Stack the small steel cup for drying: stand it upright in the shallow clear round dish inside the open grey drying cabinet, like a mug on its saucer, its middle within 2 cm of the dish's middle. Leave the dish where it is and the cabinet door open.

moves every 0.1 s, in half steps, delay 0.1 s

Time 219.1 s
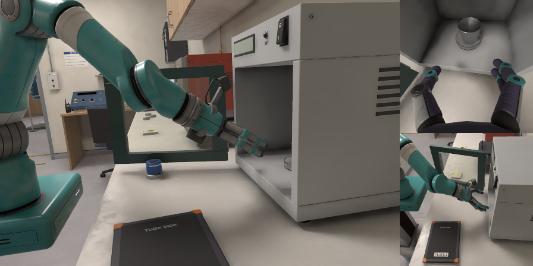C512 R524536385578555530536500407089t500448622i510551623m490551623e427469385

hold
hold
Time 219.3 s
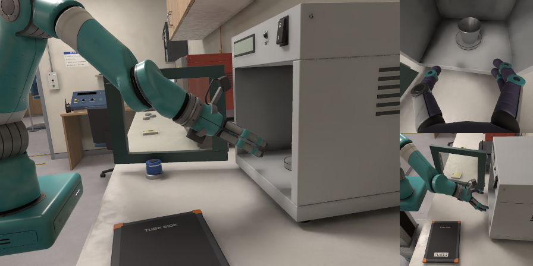C512 R524536385578555530536500407089t500448622i510551623m490551623e427469385

done
